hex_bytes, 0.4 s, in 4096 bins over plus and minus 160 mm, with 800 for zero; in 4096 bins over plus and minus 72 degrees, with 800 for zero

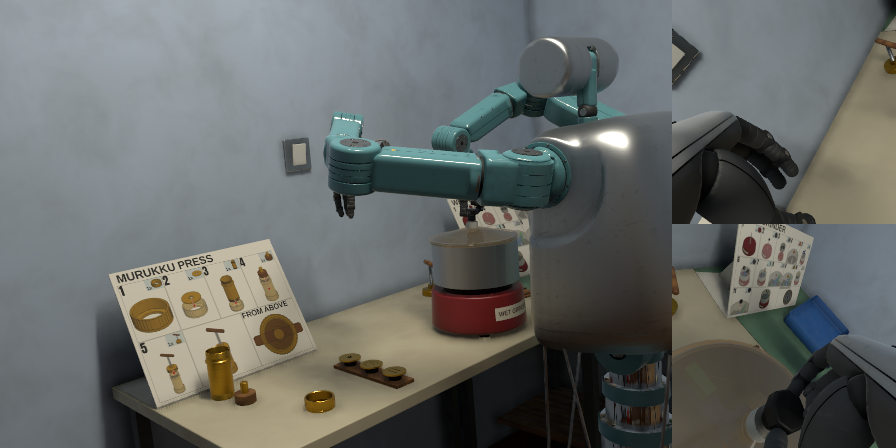R 314 254 1672, 0 100 0, 64 0 77, 18, tips 15 24 106, 17 70 107, 6 45 63. L 8 201 1615, 0 100 -1, 28 -1 -96, 34, tips 15 -22 125, 24 -72 125, 6 -71 126. Base. Camera 528, -1 14 99, 100 10 0

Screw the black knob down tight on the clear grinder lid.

8198188098077FB2D1BAE7DE7B18037F185B8048007F2833800800800800800800A43800800800800800800800800800800800800
